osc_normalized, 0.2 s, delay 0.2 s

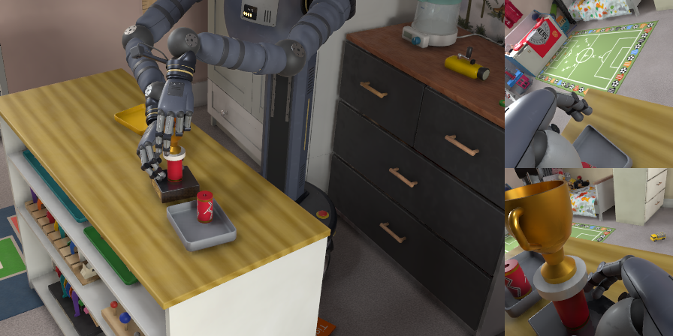R 697 96 52, 16 71 -68, 99 -15 8, 53, tips 15 12 124, 24 81 125, 6 81 125, -10 40 66, -22 39 60. L 780 153 195, 12 -2 -99, -86 -50 -9, 87, tips 12 5 123, 24 -97 126, 7 -96 125, -10 -41 66, -22 -39 59. Camera 1821 977 960, -73 -42 -53, -52 85 4

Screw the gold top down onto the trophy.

[0.000, -0.001, 0.000, 0.000, 0.000, 0.000, 0.14, 0.025, 0.081, -0.001, 0.000, -0.026, -0.006, 0.012, -0.020, -0.008, 0.000, 0.000, -0.019, 0.005, 0.000, -0.015, -0.002, -0.002, 0.080, -0.008, 0.000, 0.077, -0.74, 0.008, -0.002, 0.005, 0.000, 0.000, 0.000, 0.000, 0.000, 0.000, 0.000, 0.000, 0.000, 0.000, 0.000, 0.000]
